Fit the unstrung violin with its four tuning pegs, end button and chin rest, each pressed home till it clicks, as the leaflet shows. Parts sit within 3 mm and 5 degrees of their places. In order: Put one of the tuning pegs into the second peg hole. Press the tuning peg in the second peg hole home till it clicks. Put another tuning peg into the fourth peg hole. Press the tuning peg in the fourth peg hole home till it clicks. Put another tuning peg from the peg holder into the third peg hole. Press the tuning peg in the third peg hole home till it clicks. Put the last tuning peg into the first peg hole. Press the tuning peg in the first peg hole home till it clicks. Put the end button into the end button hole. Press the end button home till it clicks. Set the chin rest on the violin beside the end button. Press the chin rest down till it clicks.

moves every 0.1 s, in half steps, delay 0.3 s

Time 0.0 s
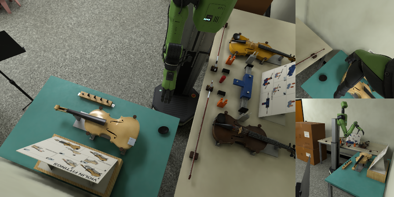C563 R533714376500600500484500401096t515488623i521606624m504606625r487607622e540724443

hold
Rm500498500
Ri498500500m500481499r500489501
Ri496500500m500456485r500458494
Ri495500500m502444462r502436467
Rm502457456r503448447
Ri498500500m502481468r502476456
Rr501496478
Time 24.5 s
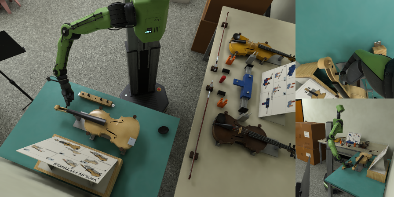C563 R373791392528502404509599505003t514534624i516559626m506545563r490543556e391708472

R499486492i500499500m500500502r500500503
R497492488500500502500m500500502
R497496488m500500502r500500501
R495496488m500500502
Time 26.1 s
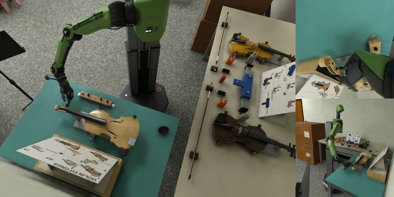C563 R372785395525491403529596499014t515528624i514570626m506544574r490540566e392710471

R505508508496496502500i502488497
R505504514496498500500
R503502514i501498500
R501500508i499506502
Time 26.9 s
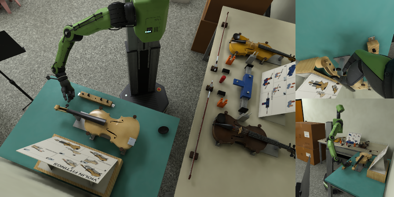C563 R373787397527489404530596497008t515528624i517558624m506544575r490540566e393712472

R505498514511502485500i499501500
R509498519518504477500
R511498517520506471500
R513500515522508472500
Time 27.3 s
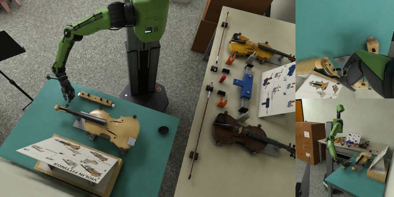C563 R373787398526490404532595498011t515529624i516564625m506544575r490540566e393711472

R515502513522510472500
R517502511522512472500
R517504511524512474500
R517504509524512474500
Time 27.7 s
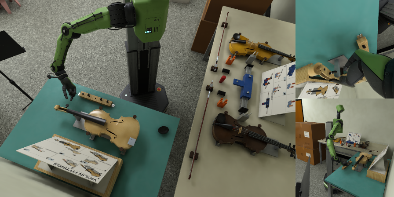C563 R375787401521499402549587510011t515528624i515565625m506544575r490540566e391707474

R517504509524514474500
R517504507524514474500
R519504508524514474500
R521504508524514474500
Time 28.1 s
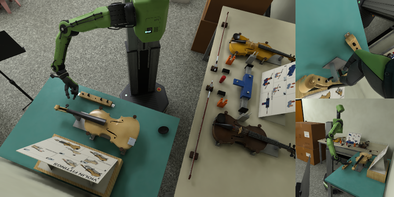C563 R378789403513513402566573518011t515528624i515565625m506544575r490540566e389704474

R522504506524514476500
R522504504524516476500
R524502504524516476500
R524502506526516476500
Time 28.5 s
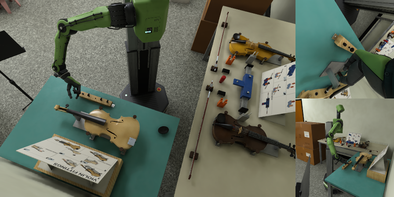C563 R381791405507529404581554522011t515528624i515565625m506544575r490540566e388701474

R526502506526516476500
R526504504526516478500
R526504504526516478500
R528504504526516478500
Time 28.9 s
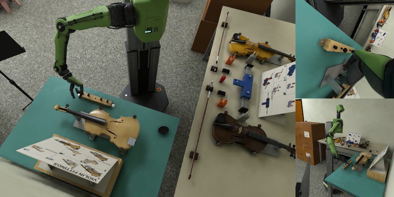C563 R386792406502545411591535520011t515528624i515565625m506544575r490540566e387698473

R528504506526518478500
R528504506526518480500
R527502510526520480500
R525506516527520482500
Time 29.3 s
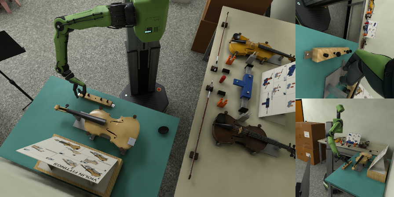C563 R391794408500561421598517513011t515528624i515565625m506544575r490540566e385695472

R522508522527520484500
R518512523523520486500
R514512527521520488500
R510510527517516491500
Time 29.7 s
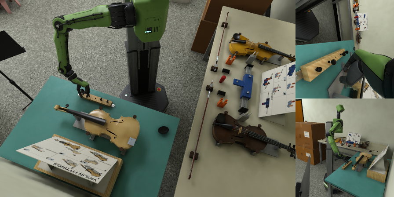C563 R397795411499575434600501500011t515528624i515565625m506544575r490540566e385694471

R506506521512512495500
R503502510506506496500
hold
hold
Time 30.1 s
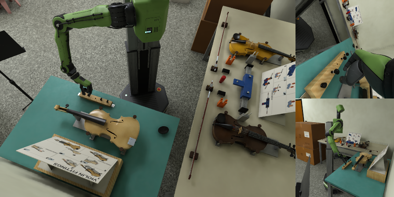C563 R400798416498585447599493486011t515528624i515565625m506544575r490540566e385693473

R502508500502506500500t500503500i500497500
R506514502502512498500t500504499i500496499m500500499
R506518504502516498500t500503500i500498500
R506518504502518500500t500503499i500497499
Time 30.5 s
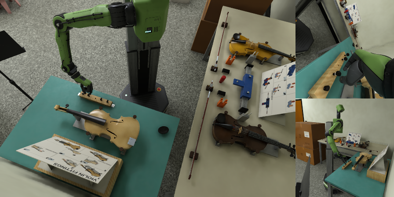C563 R400799418498586449598492483011t515528624i515565625m506544575r490540566e385693474

R504516502500516500500t500500501i500501501
R502514500500512500500t500502499i500497499
Rt500498500i500501500
Rt500499500
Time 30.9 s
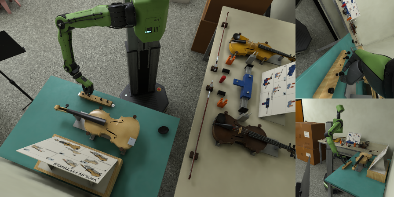C563 R401802419493587451596492472006t515532624i515562625m506544574r490540566e387696477

hold
Rt500503501i500497501
Ri500497501
Rt500505500i500496500
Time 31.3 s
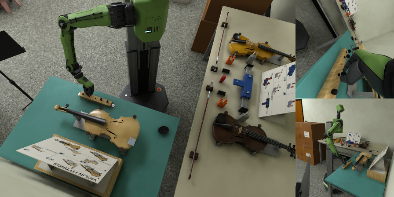C563 R401804419490587452594492467006t515531624i516561625m506544574r490540566e388699480

Rt500506500i501494500
Rt500505500i501494500
Rt500505500i501494500
Rt500503498i500496498
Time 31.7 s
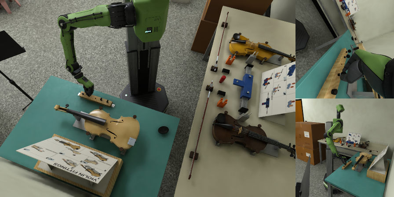C563 R401804419490587452594492467002t515535625i516559626m506544574r490540566e388698480

Rt501508497i501492496m500500498r500500498
R500502500t502512495i502488494m500500497r500500497
Ri502490495
Rt502514496i502488496m500500497r500500497
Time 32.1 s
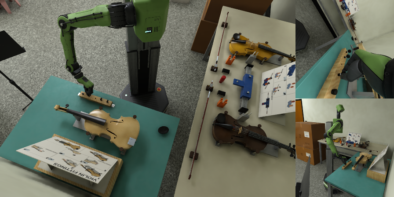C563 R401804419490587452594492467000t515536625i516555626m506544574r490540566e388698480

Rm500500497r500500497
hold
Rt502512496m501500497r500500497
hold
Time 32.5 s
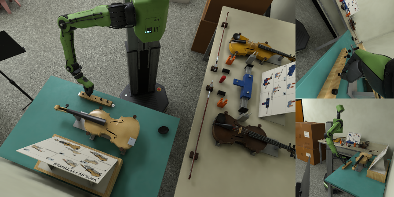C563 R401804419491587452594492467000t515538624i516555626m506544570r490540562e388699479

R500494500500496500500i502487495m500500497r500501497
R498484500500486500500
R498472500500476500500m500500497r500501498
R498464498500470500500
R492466493496468502500
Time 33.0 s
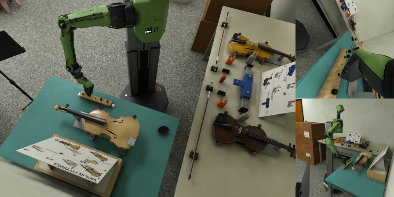C563 R401804419491587452594492467000t515538624i516555626m507544567r490540559e388698479

R479472484487468507500m500501498r500501499
R469480480481472513500
R467488479479474516500
R467494483477478518500
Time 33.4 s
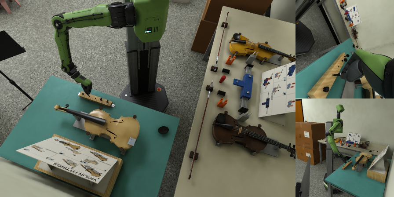C563 R401798418499587450599492485000t515538624i516555626m507544564r490541557e384691472

R469500490476480520500
R468502496474482522500
R470504498474484522500
R470504498476484524500
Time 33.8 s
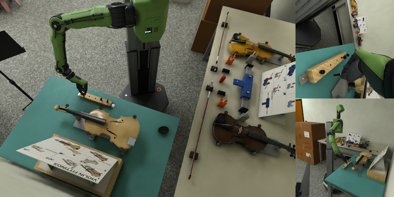C563 R394794414502578438600503508000t515538624i516555626m507545562r490542556e383690468

R472504498476484524500
R474506498476486524500
R474506500476486524500
R474504500476486524500
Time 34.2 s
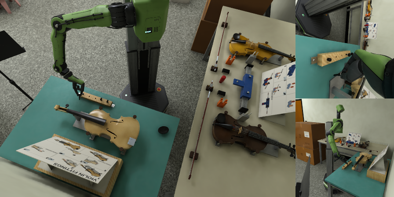C563 R388794412500567426597519517000t515538624i516555626m507545562r490542556e384692470

R474504500476486524500
R476504498476486524500
R478504498476486526500
R478504498476486526500
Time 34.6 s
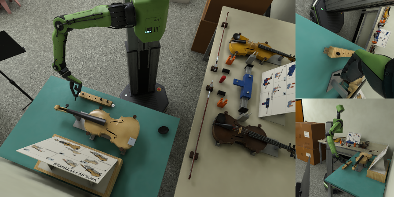C563 R381795412499551414588541523000t515538624i516555626m507545562r490542556e385695473

R478504498476488526500
R480504496476488526500
R482504497478488526500
R482504497478488526500
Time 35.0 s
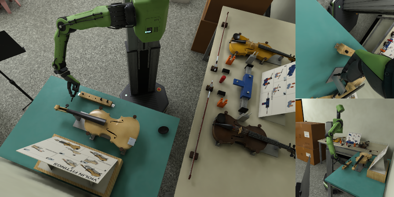C563 R376795411501535406576560523000t515538624i516555626m507545562r490542556e387699476

R482502495478488526500
R485502493478488528500
R487502491478490528500
R487500487478490528500
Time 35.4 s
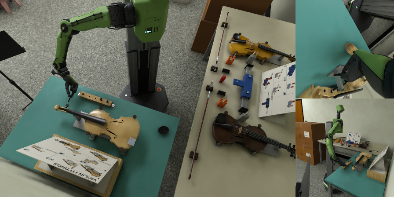C563 R373795410504521402563575518000t515538624i516555626m507545562r490542556e390705477

R489498483480488529500
R492498475482488529500
R494498469486490527500
R494498467492494523500
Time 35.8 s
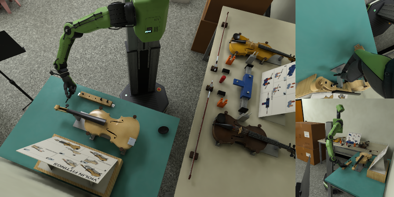C563 R370794408510505401546588509000t515538624i516555626m507545562r490542556e393711477

R492498471499496518500
R494498479501498512500
hold
hold
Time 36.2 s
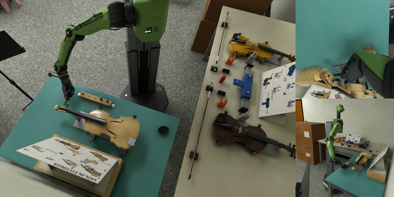C563 R368793402518496402524597501000t515538624i516555626m507545562r490542556e395714474

hold
hold
hold
R494500498505496510500
R488498497511494519500
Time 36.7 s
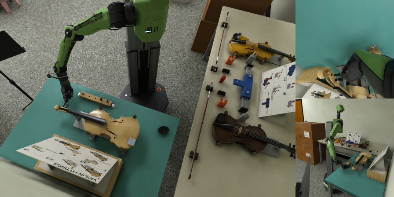C563 R368793400519497402519598501000t515538624i516555626m507545562r490542556e394713473

R490498495509494515500
R494498494506498506500
R497500492502500504500
R499498492t503512496r500501500
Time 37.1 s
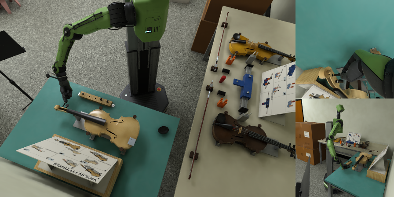C563 R366793399521503402511599506000t515538624i516555626m507545562r490542556e393710473

R500498494500502502500
R498498494
R500500496
hold
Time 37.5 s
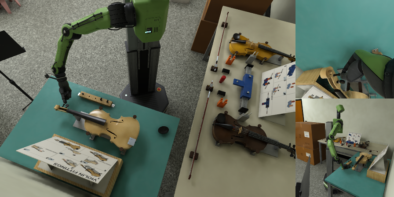C563 R366793398522505402508599507000t515538624i516555626m507545562r490543556e391709473

hold
hold
R498500494502500502500
R497500490502502504500
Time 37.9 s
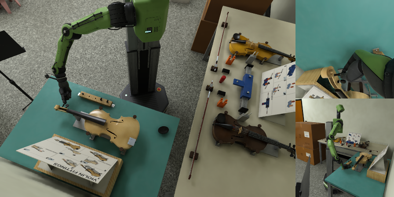C563 R366793397521505402508599507000t515538624i516555626m507545562r490543556e392709473

R497500486502502504500
R497498484502502504500
R497496482502502504500
R497498482502502504500
R499498486500502504500
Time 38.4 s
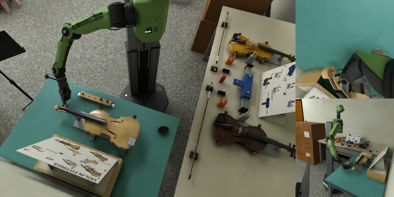C563 R365794396520507402506600508000t515538624i516555626m507545562r490543556e391709472

R501498492t503509497i502490496
R502498496500500500500t501503499i501497499
R502498500500500498500t500499500i500501500
Rt499498500i499502500
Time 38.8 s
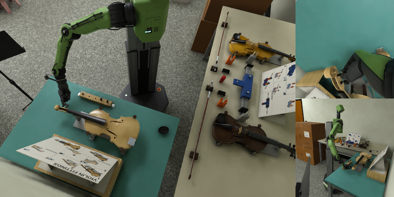C563 R364793394518508402503600509000t515538624i516555626m507545562r490543556e391708471

R502500500500498498500t500497500i499503500
R507500513500496496500t500496500i499504500
R512498525501494492500t500492500i499509500m500499505r500498504
R511492533497492486500t500494500m500499504r500499505
